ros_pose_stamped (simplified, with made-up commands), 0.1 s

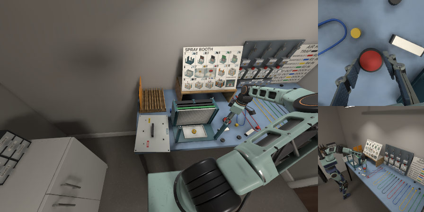R 441 -412 28, 0 1 -100, -70 72 1, 56. Base. Head -5 49. Camera -2 129 729, 66 -5 -75, -8 -100 0
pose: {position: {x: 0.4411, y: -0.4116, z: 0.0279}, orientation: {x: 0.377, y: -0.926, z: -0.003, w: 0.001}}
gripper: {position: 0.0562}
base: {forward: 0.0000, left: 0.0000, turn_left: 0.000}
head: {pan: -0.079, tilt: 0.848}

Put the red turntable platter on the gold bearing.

pose: {position: {x: 0.4392, y: -0.4104, z: 0.0414}, orientation: {x: 0.377, y: -0.926, z: -0.003, w: 0.000}}
gripper: {position: 0.0465}
base: {forward: -0.0001, left: -0.0001, turn_left: 0.000}
head: {pan: -0.076, tilt: 0.846}
